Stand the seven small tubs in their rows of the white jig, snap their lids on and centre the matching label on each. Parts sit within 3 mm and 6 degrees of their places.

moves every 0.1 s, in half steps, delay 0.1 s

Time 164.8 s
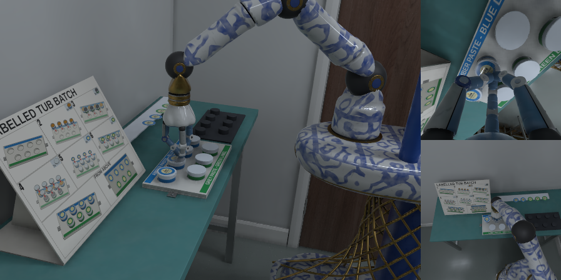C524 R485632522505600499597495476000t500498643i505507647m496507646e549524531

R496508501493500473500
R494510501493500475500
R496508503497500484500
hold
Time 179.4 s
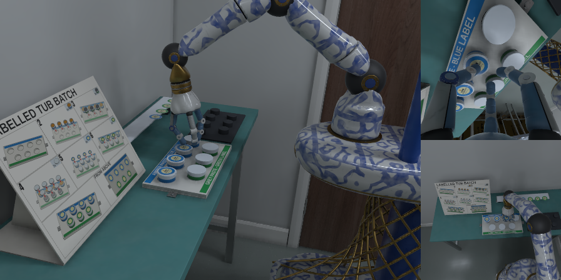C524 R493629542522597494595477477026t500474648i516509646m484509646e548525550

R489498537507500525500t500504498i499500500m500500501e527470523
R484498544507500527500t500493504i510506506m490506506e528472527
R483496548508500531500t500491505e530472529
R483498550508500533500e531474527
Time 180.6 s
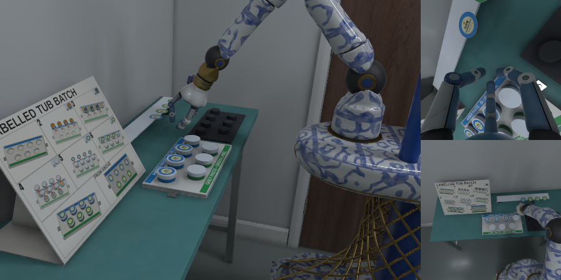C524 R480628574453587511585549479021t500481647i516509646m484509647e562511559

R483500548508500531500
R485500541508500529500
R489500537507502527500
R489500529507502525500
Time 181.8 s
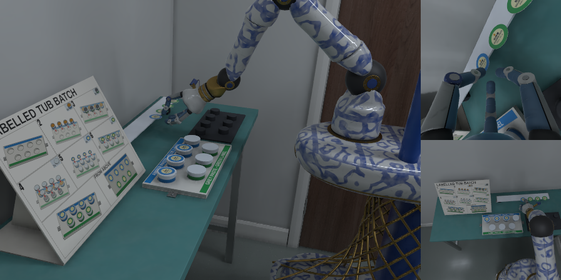C524 R470630588423562518560579485021t500481647i516509646m484509647e551520548

R473508507t500506500i496498500m504498500
R481502506m504498500
R490498502500502502500t500506500i496498500m505498500
R496498501t500506500i496498500m505497500
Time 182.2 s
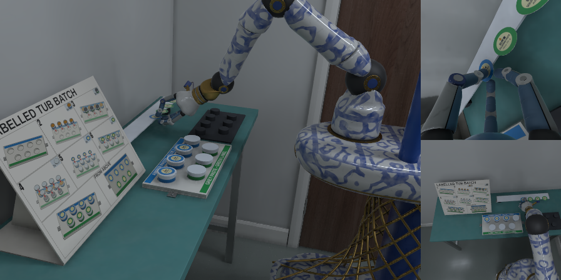C524 R465631589422559519557581486013t500486647i513507646m487507647e547525547

R498498500t500506500i496498500m505497500
R498496500t500500499i496497500m505497500
Rt500499499i496497500m505497500
R498498502i495497500m500499499
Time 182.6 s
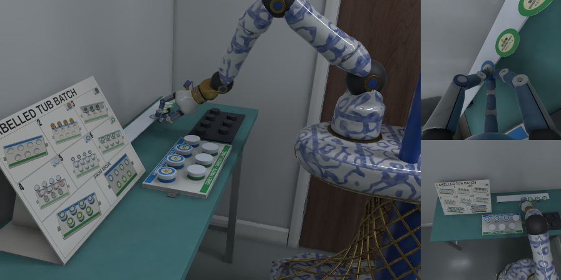C524 R464630589421559519557581486004t500489647i509505647m492505647e547525547

R500494502t500501500i497498500m502499499
R500490500t500512494i486492490m516491490
R500482500t500523486i474485477m529484477
R502472500t500529479i466480464m535479464
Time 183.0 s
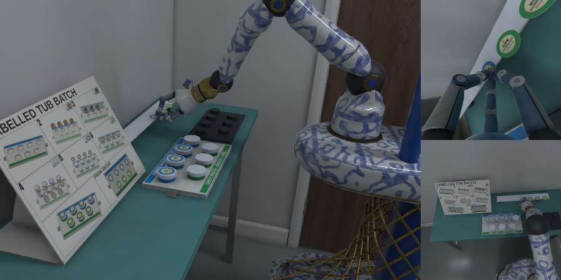C524 R464629589422559519557581486000t500491646i506504647m495504647e548525547

R504460499
R506448499t500525481m535477464
R514438497i466476464
R512464498t500523483i466478465
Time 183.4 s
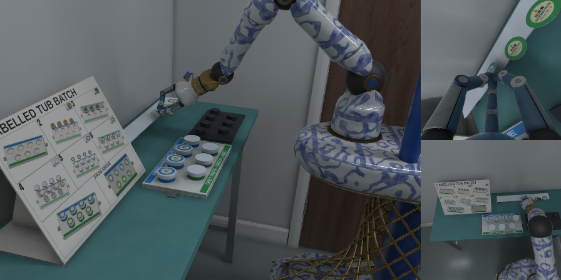C524 R465621589421559519557581486000t500497643i505506646m496506646e551520547

R504482499
hold
hold
hold
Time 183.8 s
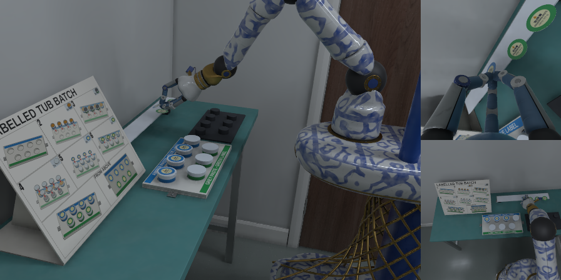C524 R466618589421559519557581486000t500497643i505506646m496506646e555516547

R523506469500500498500
R545512438499500494500
R551512427498500488500
R553514427497500484500
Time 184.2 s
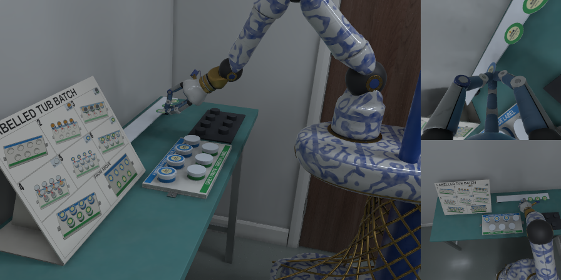C524 R472620580423561519559579485000t500497643i505506646m496506646e557514542

R555516426497498482500
R554518433494500481500
R553522449494500479500
R551526466496500478500
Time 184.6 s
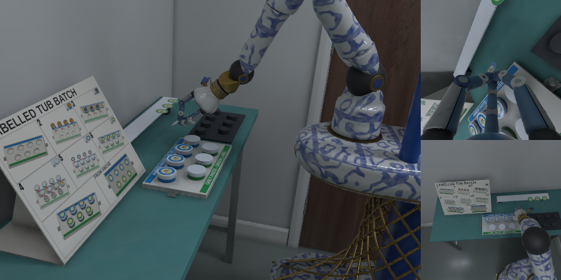C524 R485624565432571517569570483000t500497643i505506646m496506646e564510534

R541522480497500482500
R530518488495500483500
R515512495494500477500
R504506499492500471500
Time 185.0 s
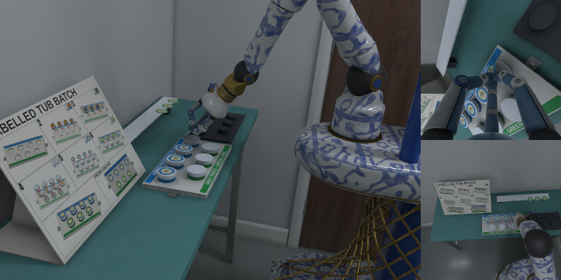C524 R493629561443581514578559480000t500497643i505506646m496506646e567507534

R498502502494498467500
R497500505494498467500
R497498505491500465500
R496500503489500465500
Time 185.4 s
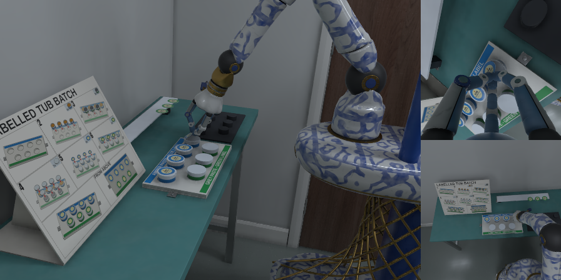C524 R494630561464593510590537478000t500497643i505506646m496506646e567506549

R496504501489500465500
R496504499492500467500
R498504498493500473500
R500504500494500479500
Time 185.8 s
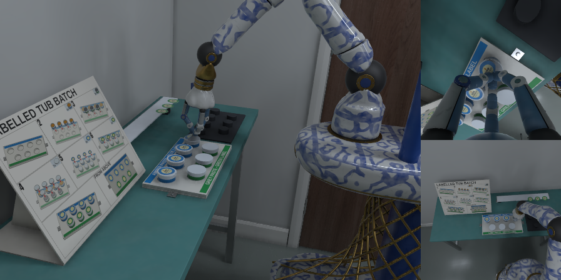C524 R494631561489599503596512477000t500497643i505506646m496506646e562512561

R500502500495500487500
hold
hold
R498504500498502490500
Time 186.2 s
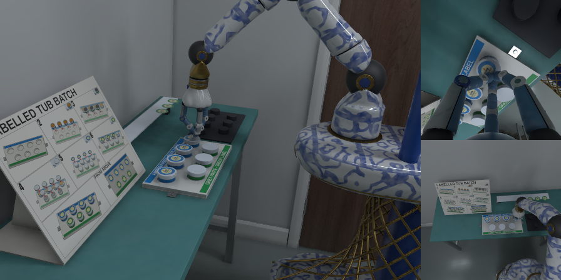C524 R494631561497600501597503476000t500497643i505506646m496506646e559515564

R498506500494504479500
R498508500493502475500
R498510500493500473500
R496512501493500473500
